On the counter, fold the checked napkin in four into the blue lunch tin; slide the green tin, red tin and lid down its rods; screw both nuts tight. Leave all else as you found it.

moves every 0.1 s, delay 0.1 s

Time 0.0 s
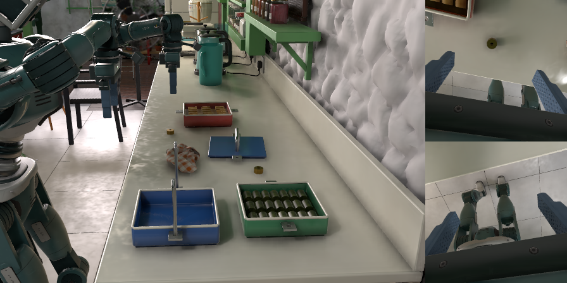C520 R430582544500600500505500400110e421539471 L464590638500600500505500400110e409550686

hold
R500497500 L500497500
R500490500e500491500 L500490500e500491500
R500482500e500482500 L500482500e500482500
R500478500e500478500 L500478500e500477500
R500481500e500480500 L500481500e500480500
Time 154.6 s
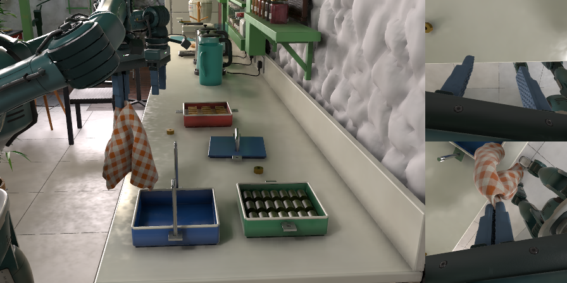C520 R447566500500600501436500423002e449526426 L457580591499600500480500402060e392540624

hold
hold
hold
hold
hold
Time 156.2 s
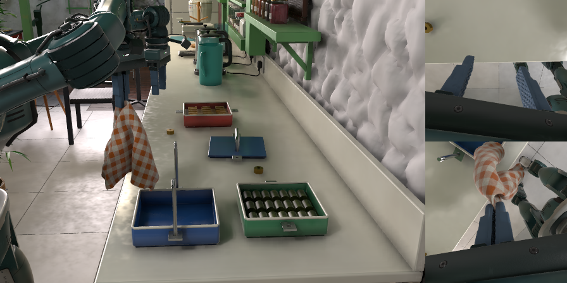C520 R447566500500600501436500423002e449526426 L457580591499600500480500402060e392540624

R487502539500479500500
R484504549500475500500e506496549
R485504548500476500500
R487505546501476500500
R489505544502477500500
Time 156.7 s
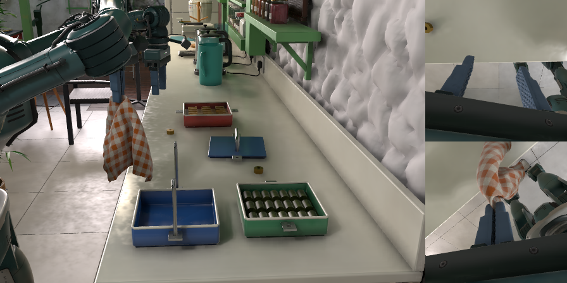C520 R441568517500600500463500407002e452525444 L457580592499600500480500402060e392540624

R492506543503479499500
R494508541503481499500
R498510536503483500500
R503511530503485500500
R509513522503489500500
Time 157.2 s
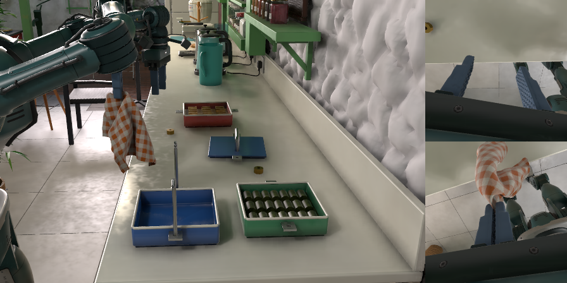C520 R437571539499600503500503400002e451529464 L457580592499600500480500402060e392540624

R514515516503493499500
R518518511502496499500
R522519507502498499500
R524520505
R526520504501500499500
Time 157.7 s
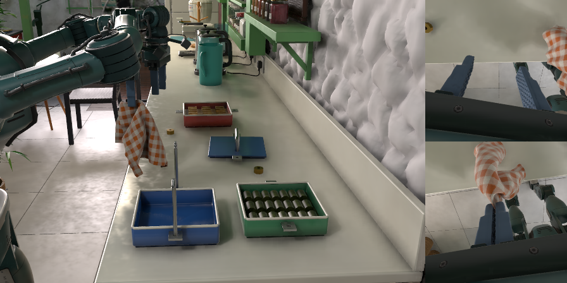C520 R445580548499600507513507401002e451535469 L457580591499600500480500402060e392540624

R527521503501500498500
R528522503501501497500
R529522502501501496500
R529522502500501496500
R529522501500501496500
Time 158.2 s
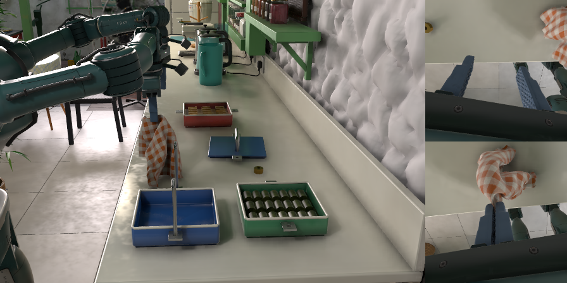C520 R459591549503600509512509401002e453541470 L457580591499600500480500402060e392540624

R529522502500501496500
R529522502501502495500
R528522502501502495500
R528522501501502494500
R528522501500501494500
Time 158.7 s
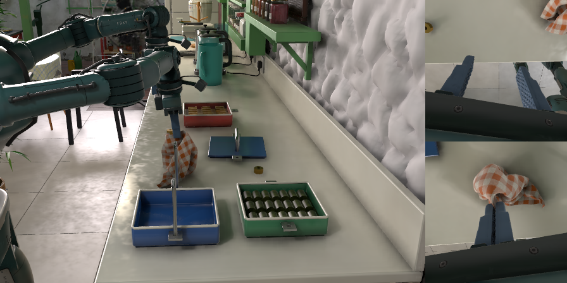C520 R474603551510599509510508401002e453548472 L457580592499600500480500402060e392540624

R527522502500501494500
R527522502501502494500
R527522501501502493500
R527522501501502493500
R527522501501502494500
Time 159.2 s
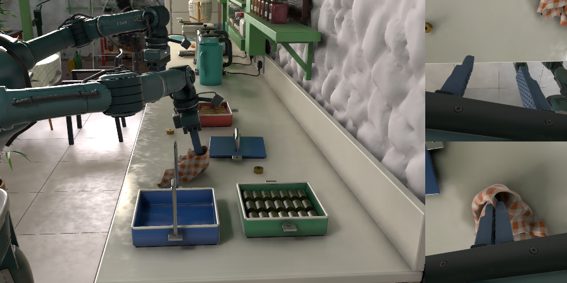C520 R489614551521597510507508401002e452554476 L457580592499600500480500402060e392540624

R525521501500502494533
R516513501
hold
hold
hold
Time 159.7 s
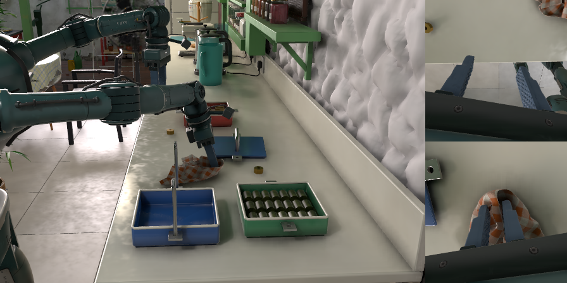C520 R499623552528596509505508400023e450559481 L457580592499600500480500402060e392540624

hold
R500498499
R497485498499500501500
R492470495498500503535 L499500499500500500510
R484464491498500505500 L497503497500499500500
